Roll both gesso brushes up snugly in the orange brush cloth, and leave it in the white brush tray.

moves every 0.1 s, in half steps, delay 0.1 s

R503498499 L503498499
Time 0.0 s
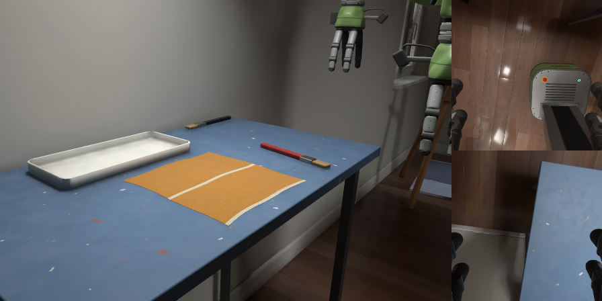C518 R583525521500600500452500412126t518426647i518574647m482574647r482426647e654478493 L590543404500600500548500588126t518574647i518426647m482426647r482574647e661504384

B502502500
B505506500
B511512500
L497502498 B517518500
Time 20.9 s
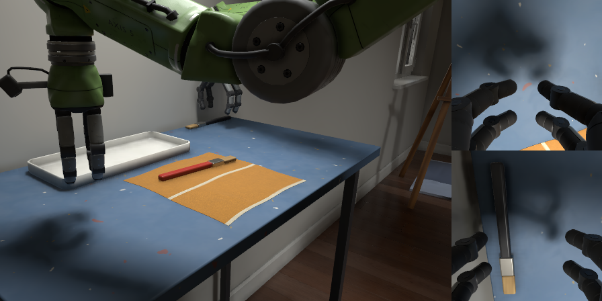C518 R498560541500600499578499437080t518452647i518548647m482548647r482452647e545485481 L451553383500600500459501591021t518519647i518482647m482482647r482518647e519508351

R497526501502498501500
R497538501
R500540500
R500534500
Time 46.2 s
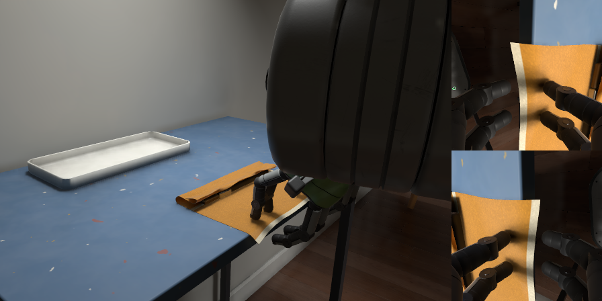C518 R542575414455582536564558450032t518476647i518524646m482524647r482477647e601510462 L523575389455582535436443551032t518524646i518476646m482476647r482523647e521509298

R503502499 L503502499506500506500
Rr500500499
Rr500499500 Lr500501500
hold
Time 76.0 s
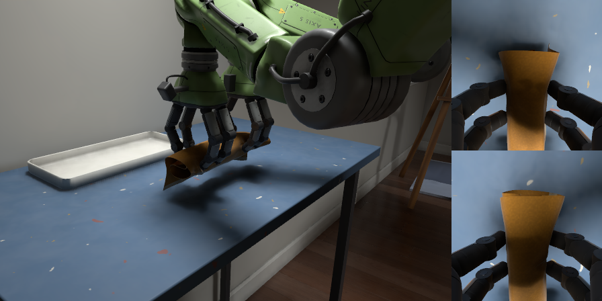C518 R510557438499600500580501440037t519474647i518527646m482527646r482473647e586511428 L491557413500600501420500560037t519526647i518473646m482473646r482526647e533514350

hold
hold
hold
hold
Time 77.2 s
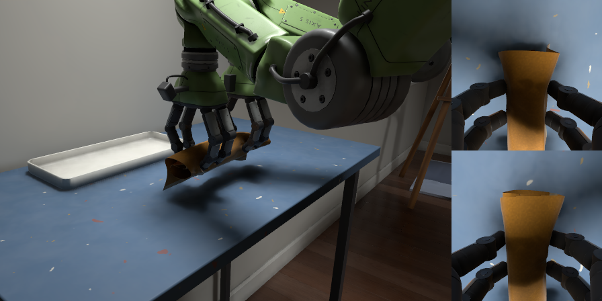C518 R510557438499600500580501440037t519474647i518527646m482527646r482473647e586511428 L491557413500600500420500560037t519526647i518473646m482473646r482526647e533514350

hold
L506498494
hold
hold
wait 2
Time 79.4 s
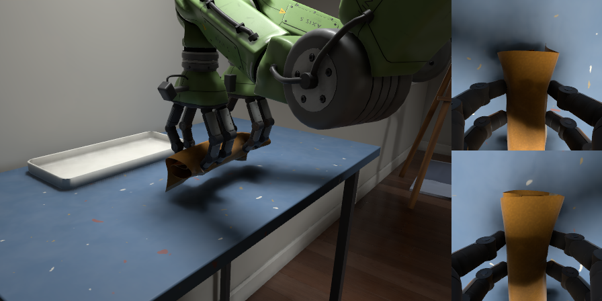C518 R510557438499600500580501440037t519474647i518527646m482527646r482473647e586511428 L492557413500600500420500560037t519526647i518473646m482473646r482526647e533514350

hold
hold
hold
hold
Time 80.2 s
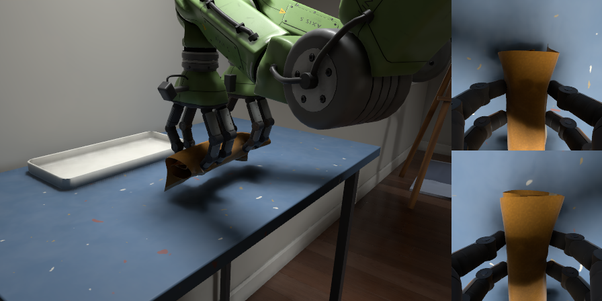C518 R510557438499600500580501440037t519474647i518527646m482527646r482473647e586511428 L492557413500600500420500560037t519526647i518473646m482473646r482526647e533514350

hold
hold
hold
hold
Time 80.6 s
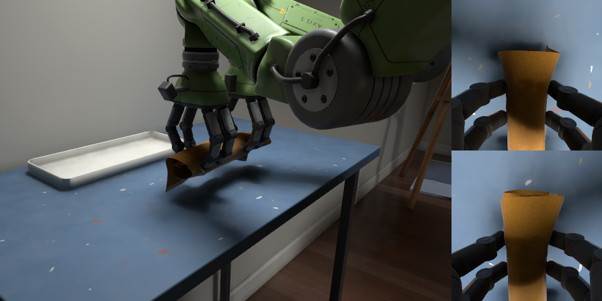C518 R511557438499600500580501440037t518474647i518527646m482527646r482473647e586511428 L492557413500600500420500560037t519526647i518473646m482473646r482526647e533514350

hold
hold
hold
hold
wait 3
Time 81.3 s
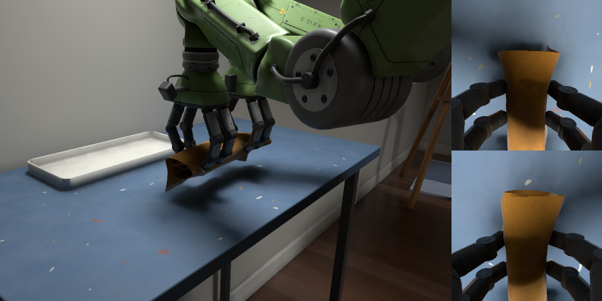C518 R511557438499600500580501440037t518474647i518527646m482527646r482473647e586511428 L492557412500600500420500560037t519526647i518473646m482473646r482526647e533514350

hold
hold
hold
hold
hold
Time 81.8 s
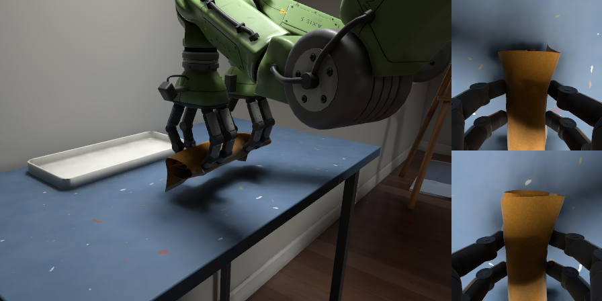C518 R511557438499600500580500440037t518474647i518527646m482527646r482473647e586511428 L492557412500600500420500560037t519526647i518473646m482473646r482526647e533514350

hold
hold
hold
hold
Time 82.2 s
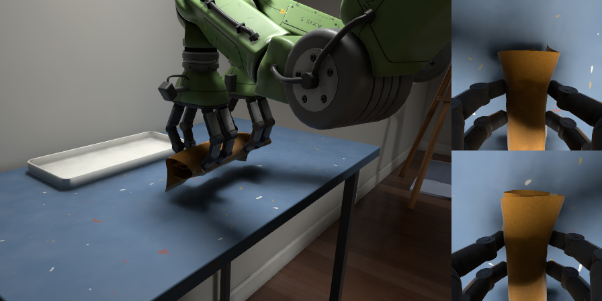C518 R511557438499600500580500440037t518474647i518527646m482527646r482473647e586511428 L492557412500600500420500560037t519526647i518473646m482473646r482526647e533514350

hold
hold
hold
hold
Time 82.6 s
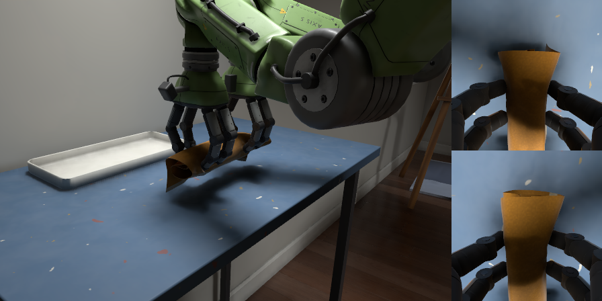C518 R511557438499600500580500440037t518474647i518527646m482527646r482473647e586511428 L492557412500600500420500560037t519526647i518473646m482473646r482526647e533514350

hold
hold
hold
hold
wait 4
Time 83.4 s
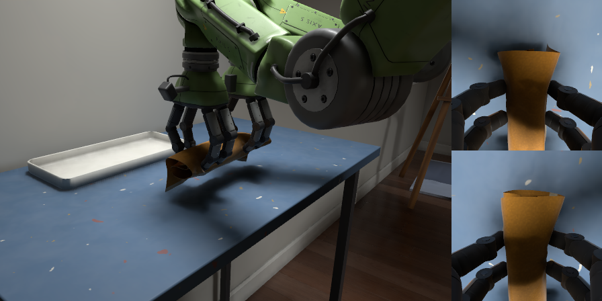C518 R511557438499600500580500440037t518474647i518527646m482527646r482473647e586511428 L492557412500600500420500560037t519526647i518473646m482473646r482526647e533514350

R489502503 L487502502
R473504508 L468504507
R454506513500502500500 L449508513499502502500
R440508517 L437510515501502503500
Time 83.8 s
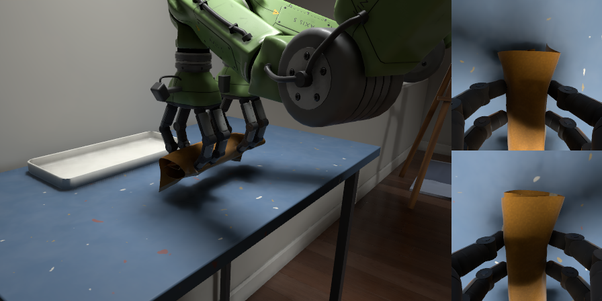C518 R506558439499600500580501440037t518474647i518527646m482526646r482473647e583511428 L487558414500600500420500560037t519526647i518473646m482473646r482526647e531514352

R435510518503502499500 L430510518
R433510517 L430510518
R434508515502502501500 L431508516501502503500
R436508516501504503500 L431508516
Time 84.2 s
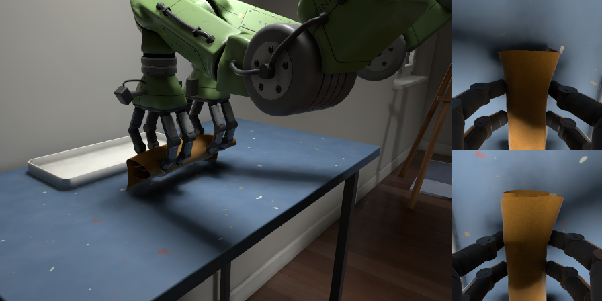C518 R491560444500600501580501439037t518474647i518527646m482526646r482473647e569511431 L472560419500600501421499561037t519526647i518473646m482473646r482526647e523513360

R435508518 L430508518
R433510522502502501500 L430508518500500504500
R435508530 L432508526
R442506538 L438506536501500503500
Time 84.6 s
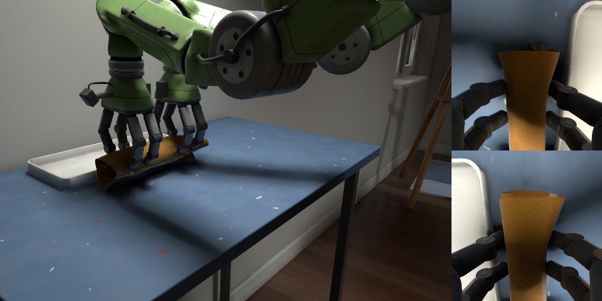C518 R476563449499600501579502438037t518474647i518527646m482526646r482474647e554509434 L457562423499600501421498562037t519526647i518473646m482473646r482526647e513510367

R446504543502502501500 L441504540
R448506544 L444506542501500503500
R452514540 L448514539
R459522536 L453522535
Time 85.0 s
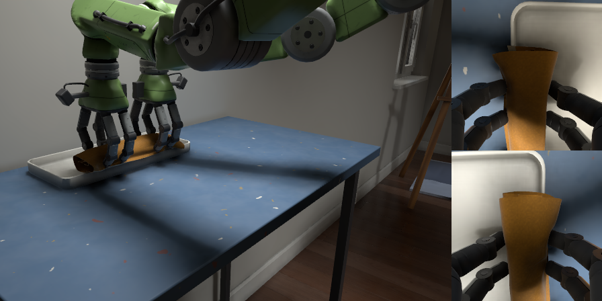C518 R463564459498600501579502438037t518474647i518526646m482526646r482473647e541505438 L443564433498600501422498562037t519526647i518473646m482473646r482526647e502504377

R464524530 L460522530
R472518525 L467518523
R480512519502500501500 L477512517
R489508512 L485506510
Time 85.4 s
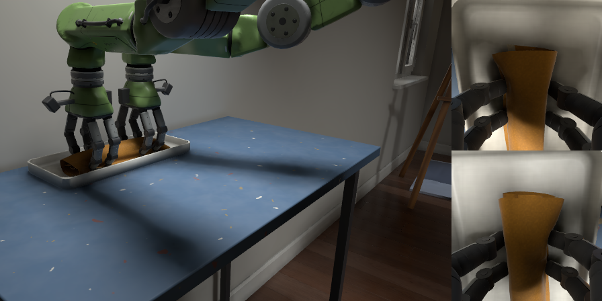C518 R455569465498600501578502438037t518474647i518526646m482526646r482473647e531499443 L435569440498600501422498562037t519526647i518473646m482473646r482526647e493494385

L495502502
R507502499
hold
hold
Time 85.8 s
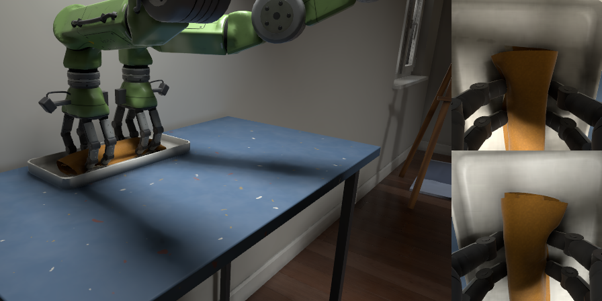C518 R452570467497600502578503438037t518474647i518526646m482526646r482473647e528497444 L433570442498600502422497562037t518526647i518473646m482473646r482526647e489490388

hold
hold
R509502496
hold
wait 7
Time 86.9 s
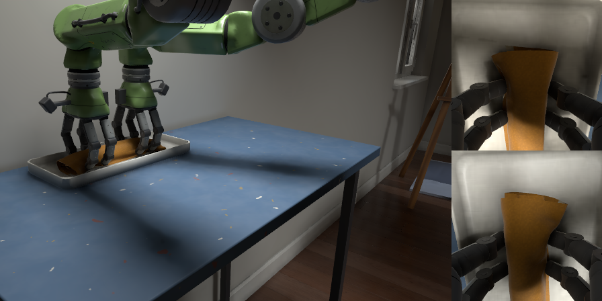C518 R452570467497600502578503438036t518475647i518526646m482526646r482473647e528497444 L433570442498600502422497562037t518526647i518473646m482473646r482526647e489490388

hold
hold
hold
hold
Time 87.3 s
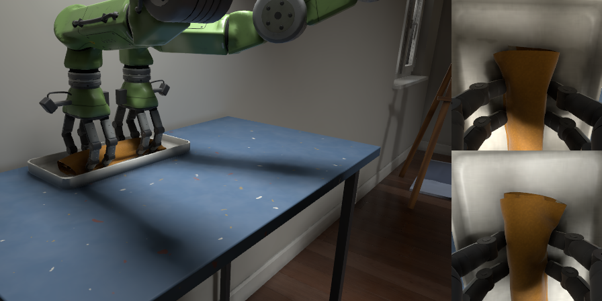C518 R453570466498600502579503438036t518475647i518527646m482526646r482474647e528497444 L433570441498600502422497562037t518526647i518473646m482472646r482525647e489490388

hold
hold
hold
hold
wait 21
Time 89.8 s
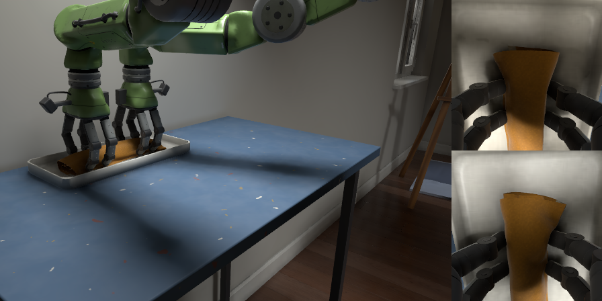C518 R453570466498600502579503438036t518475647i518527646m482526647r482474647e528497444 L433570441498600502422497562037t518525647i518472647m482472646r482525647e489490388

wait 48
Rt500512496i500484496m500483495r500519494 Lt500487496i500517495m500517496r500482494
Rt500501498i500496499m500496498r500505498 Lt500499498i500505498m500505499r500496498
Rt500490500i500507501m500508500r500493500 Lt500509499i500494500m500494500r500509499
Rt500488500i500510501m500510500r500489500 Lt500511499i500491500m500491500r500512499
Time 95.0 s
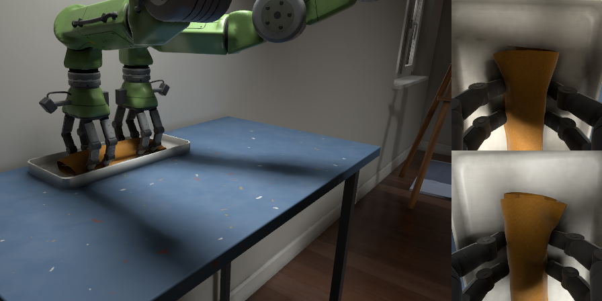C518 R453570467498600502578503438037t518474646i518527646m482527646r482473647e528497444 L433570441498600502422497562039t518526647i518472646m482471646r482526647e489490388

Rt500487500i500511500m500512500r500488500 Lt500511500i500489500m500490500r500513500
Rt500494500i500507500m500507500r500493500 Lt500506500i500494500m500494500r500507500
Rt500499500i500505500m500502500r500498500 Lt500502500
Ri500501500
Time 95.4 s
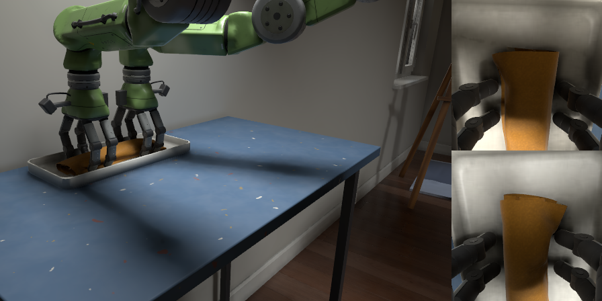C518 R453570467498600502578503438059t518462646i518537646m482538646r482462647e528497444 L433570441498600501421497562059t518538646i518463646m482463646r482537646e489490388

R504482497501500503500 L504482497503500502500
R507460495503500504500i500499500 L507460495504500505500
R525436493505500507500 L513436477505500507500
R548420493507500508500 L519418454505500507500
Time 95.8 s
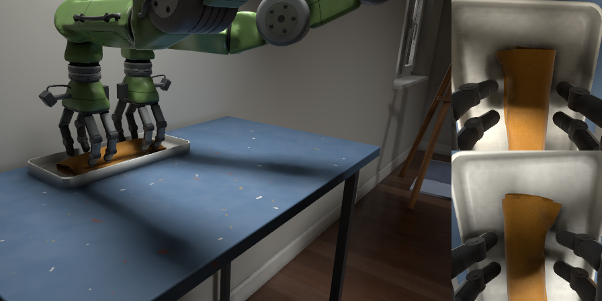C518 R454565466496600503578505438059t518463647i518538647m482537646r482463647e530498443 L433565441495600503422494562059t518538646i518463646m482463646r482537646e492493386

R579428499506500506500 L523428423504500505500
R604450503 L524452396
R617470509 L524470385500500500500
R618476511 L520476383
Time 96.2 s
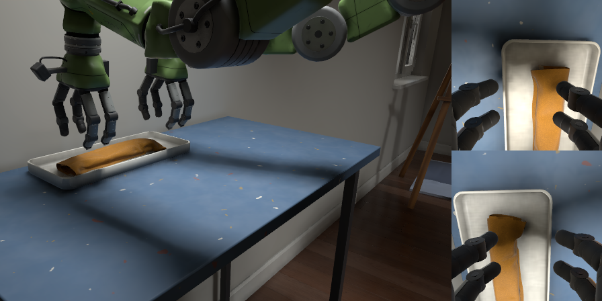C518 R468552466491599507578511438058t518463647i518537647m482537646r482463647e546504440 L437552427492599507422489562059t518538646i518463646m482463646r482537646e501503373

R607480510 L516480394
R592482508 L514482409
R570486505 L513486429
R551490503 L509490448
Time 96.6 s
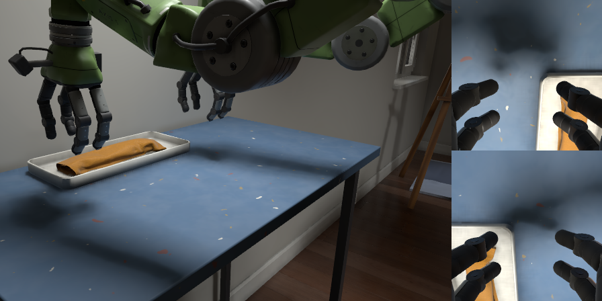C518 R492547468491599507578511438058t518463647i518537647m482537646r482463647e564508436 L441547403491599507422489561059t518538646i518463646m482463646r482537646e508507360

R530496503 L506494469
R513500501 L502498488
L501502498498498499500
L500500500
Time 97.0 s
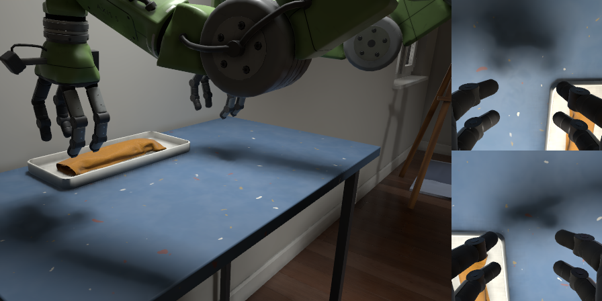C518 R497546469492599507578510438058t518463647i518537647m482537646r482463647e569508435 L442546398492599507422489561059t518538646i518463646m482463646r482537646e511508357

hold
R503498499
hold
hold
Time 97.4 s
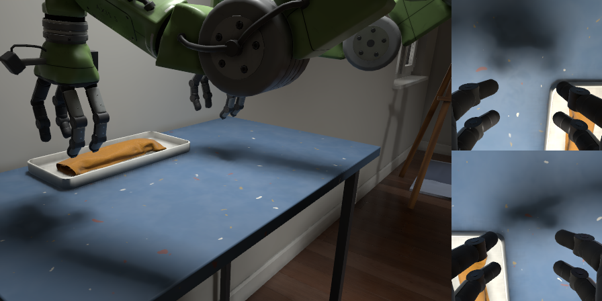C518 R497546469492600507578510438058t518463647i518537647m482537646r482463647e569508435 L442546398492599506421490561059t518538646i518463646m482463646r482537646e511508357

hold
hold
hold
hold
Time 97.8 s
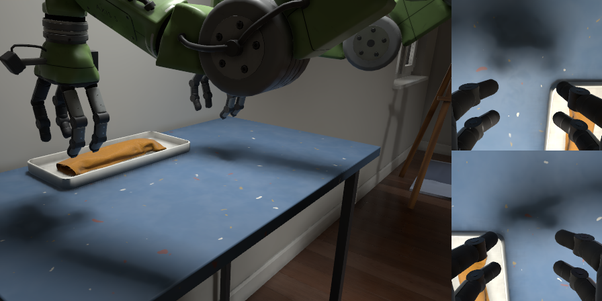C518 R497546469493600507578510438058t518463647i518537647m482537646r482463647e569508435 L442546398492599506421490561059t518538646i518463646m482463646r482537646e511508357

hold
hold
hold
hold
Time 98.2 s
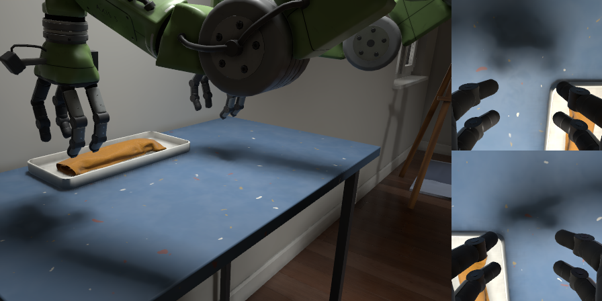C518 R497546469493600507578510438058t518463647i518537647m482537646r482463647e569508435 L442546398492599506421490561059t518538646i518463646m482463646r482537646e511508357

done
